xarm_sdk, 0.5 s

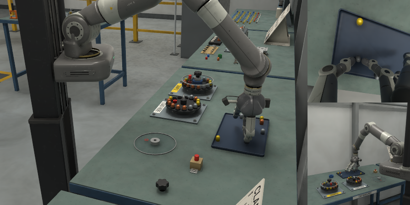R 681 -203 37, 0 5 -100, 14 99 5, 17, tips 0 -22 175, 30 123 158, 0 18 177, -30 121 160. Base. Camera 316 -1314 666, 1 91 -41, 100 -2 0
arm.set_servo_cartesian([681.0, -202.9, 37.1, 176.9, -0.1, 172.0])
arm.set_gripper_position(95)
arm.move_thumb(0.0, -22.1, 175.4)
arm.move_index(30.3, 122.7, 158.3)
arm.move_middle(0.0, 18.2, 176.8)
arm.move_ring(-30.3, 121.0, 160.3)
base.move(0.0, 0.0, 0.0)

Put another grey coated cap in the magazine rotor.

arm.set_servo_cartesian([681.5, -202.8, 28.2, 177.0, 0.0, 172.0])
arm.set_gripper_position(0)
arm.move_thumb(0.0, -9.7, 171.9)
arm.move_index(30.3, 119.1, 161.1)
arm.move_middle(0.0, 0.8, 170.9)
arm.move_ring(-30.3, 119.7, 160.7)
